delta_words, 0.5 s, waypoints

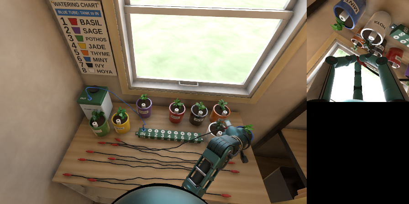R 360 606 370, 30 58 76, -95 12 28, 8, tips 0 -12 148, 11 6 149, -11 6 150. Base. Head 6 48. Camera 838, 0 75 66, 100 0 0

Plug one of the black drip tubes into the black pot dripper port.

R left 22 up 37 away 88 tipaway 12 cw 9 tipleft 34 open 19t500500500i466481469m534481469
